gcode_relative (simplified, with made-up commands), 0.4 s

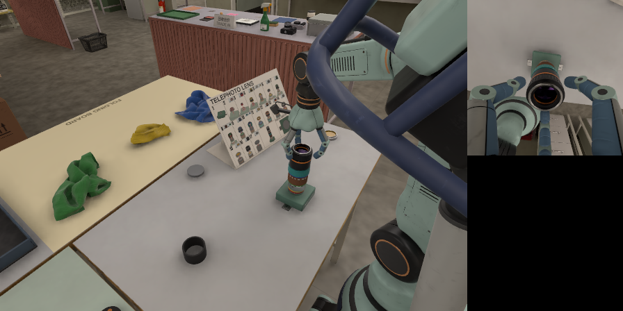R 289 -135 197, 0 0 -100, -36 -93 0, 71, tips 0 -44 146, 38 22 146, -38 21 146. Base. Camera 38 500 701, 49 -62 -62, -80 -60 -4

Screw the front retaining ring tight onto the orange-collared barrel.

G91 G1 X0.9 Y-0.4 Z-0.1 A-0.1 B0.0 C46.9 S71.6
